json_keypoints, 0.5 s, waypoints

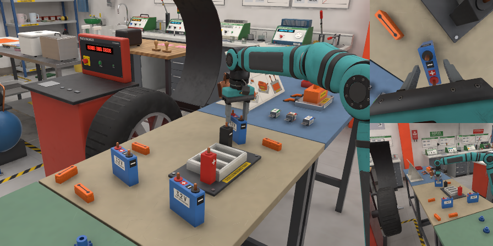R 769 -190 86, 0 0 -100, 26 96 0, 60. Camera -43 648 528, 75 -55 -37, -59 -81 0
{"arm": {"points": [769.3, -190.1, 205.7, 758.6, -228.2, 85.6, 779.5, -151.4, 85.8]}}

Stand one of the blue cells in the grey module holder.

{"arm": {"points": [767.9, -189.3, 202.8, 765.9, -198.8, 82.8, 771.2, -179.5, 82.8]}}
